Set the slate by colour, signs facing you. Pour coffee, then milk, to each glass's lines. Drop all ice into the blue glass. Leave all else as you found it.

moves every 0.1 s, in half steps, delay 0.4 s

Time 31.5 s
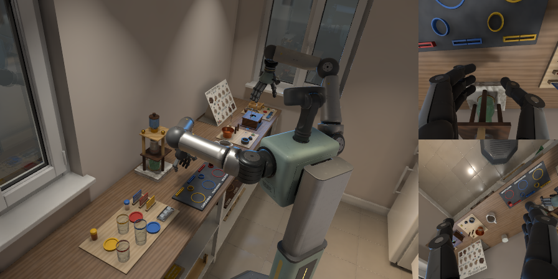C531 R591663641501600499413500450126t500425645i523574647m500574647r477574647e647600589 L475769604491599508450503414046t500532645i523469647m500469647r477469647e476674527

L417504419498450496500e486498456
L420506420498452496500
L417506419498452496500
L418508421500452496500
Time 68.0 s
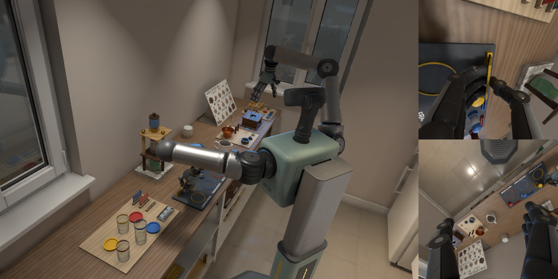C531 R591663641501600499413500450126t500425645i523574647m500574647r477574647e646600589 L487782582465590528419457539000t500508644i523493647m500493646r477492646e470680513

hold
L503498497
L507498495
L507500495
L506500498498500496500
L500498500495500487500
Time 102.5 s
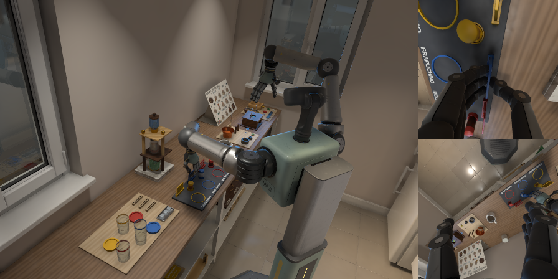C531 R591663641501600499413500450126t500425645i523574647m500574647r477574647e647600589 L497784615507600496410508543000t500509644i523494646m500493646r477492646e492683549

hold
Lt500488494i500509496m500507497r500508497
Lt500499500i500501500m500501500r500501500
Lt500501500i500499500m500499500r500499500
hold
Lt500500499i500499500m500499500r500499500
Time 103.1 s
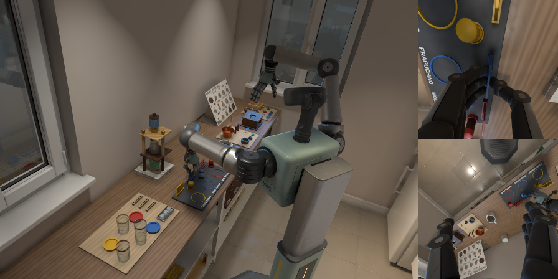C531 R591663641501600499413500450126t500425645i523574647m500574647r477574647e647600589 L497785615507600496410508542000t500509644i523494646m500493646r477492646e492684550

Lt500501500i500499500m500499500
Lt500504500i500496500m500495500r500496500
Lt500508500i500491500m500493500r500493500
Lt500507500i500493500
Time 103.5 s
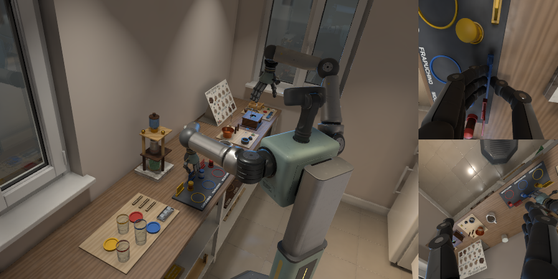C531 R591663641501600499413500450126t500425645i523574647m500574647r477574647e647600589 L497785615507600497410508542002t500511645i523492647m500491646r477491646e492684550

Lt500504500r500496500
Lt500501500r500499500
hold
L501496497
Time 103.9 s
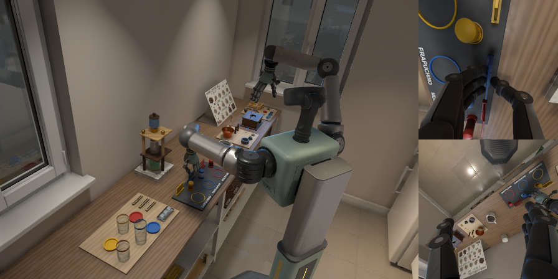C531 R591663641501600499413500450126t500425645i523574647m500574647r477574647e647600589 L497785615507600497410508542012t500515645i523487647m500486646r477486647e492684549

L501490497
L499480492
L495468483500498500500
L489462468500494500500t500503500i500496500m500497500r500497500e474472474
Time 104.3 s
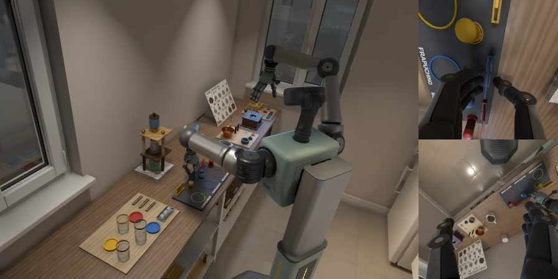C531 R591663641501600499413500450126t500425645i523574647m500574647r477574647e647600589 L497785615507600497410508542016t500518645i523484647m500484646r477484647e492684549

L481460447501490502500t500507500i500493500m500493500r500493500e460460456
L472468427501488502500t500510500i500490500m500490500r500490500e451466438
Re490504502 L467480414500486500500t500512500i500489500m500489500r500489500e449482423
L464490407500484500500t500512500i500488500m500488500r500488500
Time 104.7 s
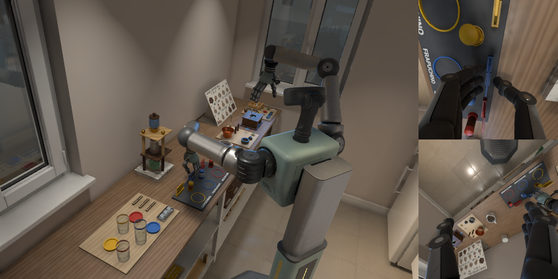C531 R591663641501600499413500450126t500425645i523574647m500574647r477574647e647600589 L496780613507600497409508541017t500518645i523484647m500484646r477484647e488680545

L463494403499484503500t500512500i500488500m500488500r500488500
L460494406499484503500t500512500i500488500m500488500r500488500
L465500408501486502500t500513500i500488500m500488500r500488500
L466502410501486502500t500513500i500488500m500488500r500488500
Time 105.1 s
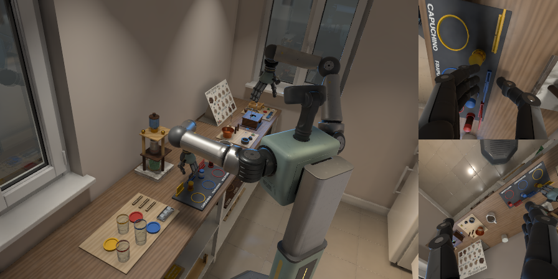C531 R591663641501600499413500450126t500425645i523574647m500574647r477574647e648599590 L491775600506600498406506534034t500526645i523475647m500475646r477475647e479675533

L466504410499484503500t500513500i500488500m500488500r500488500
L466506412498484501500t500510500i500491499m500491500r500491500
L466510412500486500500t500507500m500494500e493502419
L466510412501486502500e497500419
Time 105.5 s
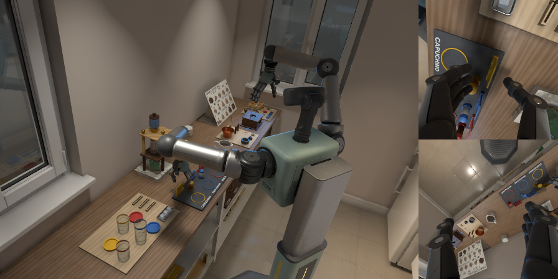C531 R591663641501600499413500450126t500425645i523574647m500574647r477574647e647600589 L481774577504600499402504522065t500541645i523459647m500459647r477459647e469675508

L468510416499486503500
L468510416499486503500
L468514416499486503500
L469516418501486502500
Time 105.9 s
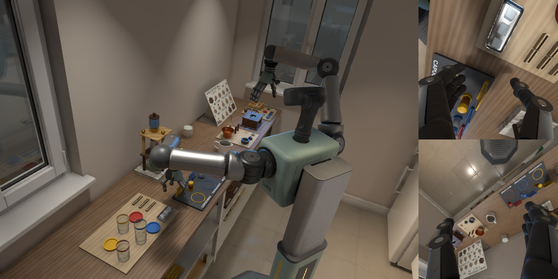C531 R591663641501600499413500450126t500425645i523574647m500574647r477574647e647600589 L473777558504600500401504510086t500552645i523449646m500449647r477449647e467675489

L466518417501486502500
L469518418499486503500
L469520420499486503500
L473522429499488503500
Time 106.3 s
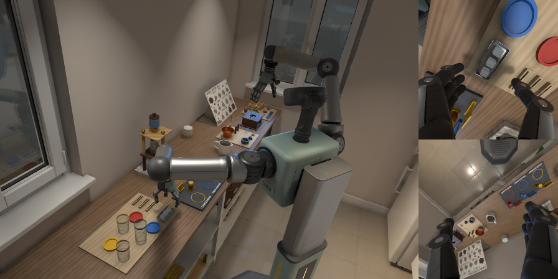C531 R591663641501600499413500450126t500425645i523574647m500574647r477574647e647600589 L465780540502600500400502500088t500553645i523448646m500448647r477449647e469677471

L478524440499490503500r500499500
L485522458501492502500
L493516477
L499508492
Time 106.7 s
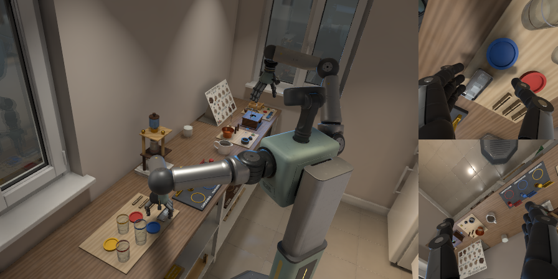C531 R591663640501600499413500450126t500425645i523574647m500574647r477574647e647600589 L458784522501600500401501489088t500553645i523448646m500448647r477449647e473679458

hold
hold
hold
L502498499
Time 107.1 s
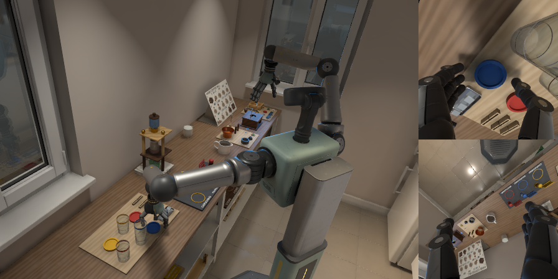C531 R591663641501600499413500450126t500425645i523574647m500574647r477574647e647600589 L455789515500600500401500484088t500553645i523448646m500448647r477448647e474680454

hold
L502500499
L499504503499500498500
L498512505
L498520505501500497500
L497524503501500497500
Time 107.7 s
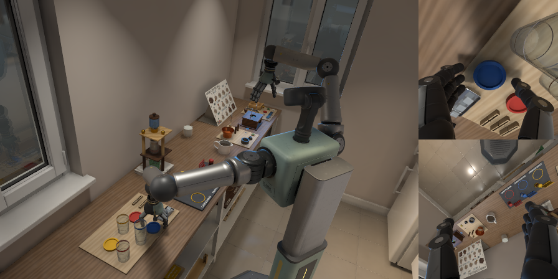C531 R591663641501600499413500450126t500425645i523574647m500574647r477574647e647600589 L454789515500600500401500485088t500553645i523448646m500448647r477448647e474680454

L500518500
L502510499
hold
hold
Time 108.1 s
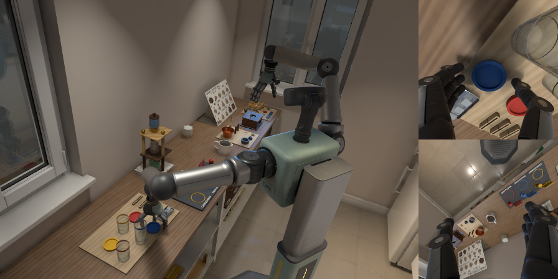C531 R591663641501600499413500450126t500425645i523574647m500574647r477574647e647600589 L453793516502600500401502485088t500553645i523448646m500448647r477448647e473680458

hold
Lt500496500i500504500m500503500r500502500
Lt500493500i500507500m500506500r500506500
Lt500490500i500510501m500510500r500509500
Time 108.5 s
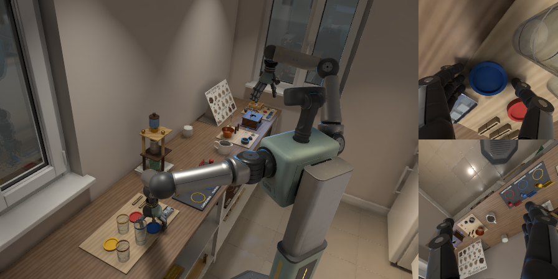C531 R591663640501600499413500450126t500425645i523574647m500574647r477574647e647600589 L453795516502600500401502485088t500554645i523448646m500448647r477448647e473681459

Lt500489500i500506500m500511500r500511500
Lt500490500i500505500m500505500r500505500
Lt500492500i500505500m500505500r500505500
Lt500502500i500502500m500501500r500501500
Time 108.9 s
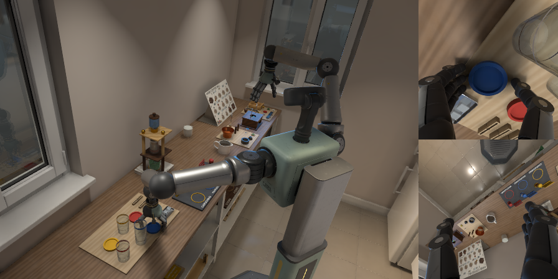C531 R591663641501600499413500450126t500425645i523574647m500574647r477574647e647600589 L453795516502600500401502484080t500551645i523454646m500453647r477453647e473681459

Lt500497500i500503500m500505500r500504500
Lt500491499i500505499m500508499r500506499
Lt500488499i500506499m500509499r500507499
L502496499t500484498i500509499m500512499r500509499
L502490499i500508500m500514499r500508500
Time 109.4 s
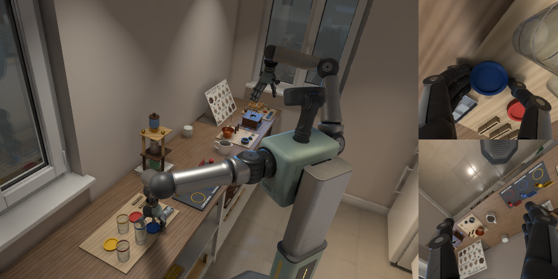C531 R591663641501600499413500450126t500425645i523574647m500574647r477574647e647600589 L453795516502600500401502485069t500545645i523460647m500459647r477460647e473681459

L502480499t500486499r500506500
L504468498t500489499i500505500m500512499r500504500
L504466498t500491500i500504500m500510499r500503500
L503472501t500492500i500503500r500502500
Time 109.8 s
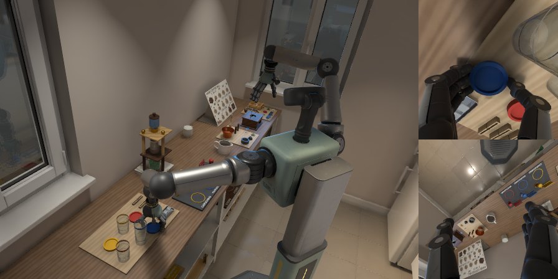C531 R591663641501600499413500450126t500425645i523574647m500574647r477574647e647600589 L453795516502600500401502485066t500543645i523465646m500460647r477466646e473680458

L503482501t500493500i500502500
Lr500501499
hold
Lt500491499
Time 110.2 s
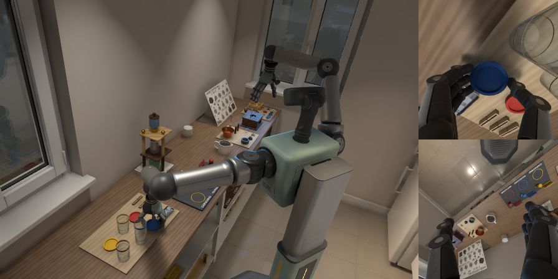C531 R591663641501600499413500450126t500425645i523574647m500574647r477574647e647600589 L453789516502600500401502485066t500544645i523465647m500460647r477466647e474680456

Lt500490499i500503499r500502500
Lm500510499
hold
hold
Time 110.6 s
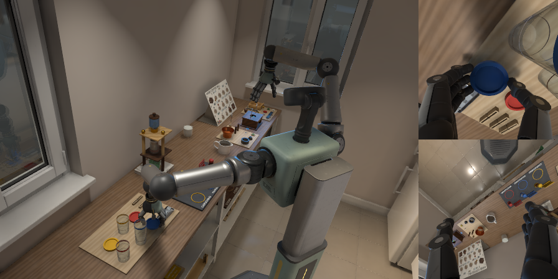C531 R591663641501600499413500450126t500425645i523574647m500574647r477574647e647600589 L453788516502600500401502485067t500544645i523465647m500460647r477466646e474679456

L504496500
hold
hold
L502498499
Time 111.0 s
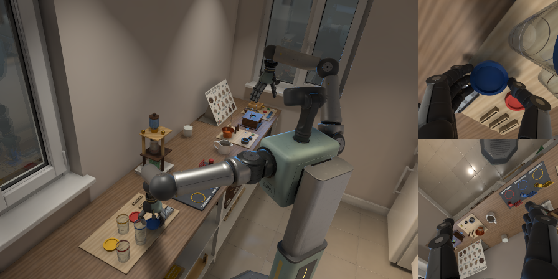C531 R591663641501600499413500450126t500425645i523574647m500574647r477574647e647600589 L453788516502600500401502485066t500544645i523465646m500460647r477466646e474679456

hold
L509492507
L518484518t500492500
L534474540
L551470561
L566470581t500490499
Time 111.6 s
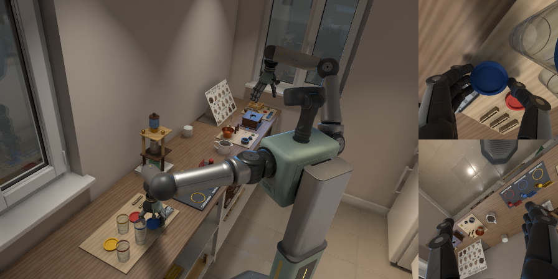C531 R591663641501600499413500450126t500425645i523574647m500574647r477574647e647600589 L454788516502600500401502484066t500544645i523465646m500460647r477466646e474679456

L575474595t500489499e476494579
L582480600e477492598
L582482600t500490499r500503500e481488607
L583482602
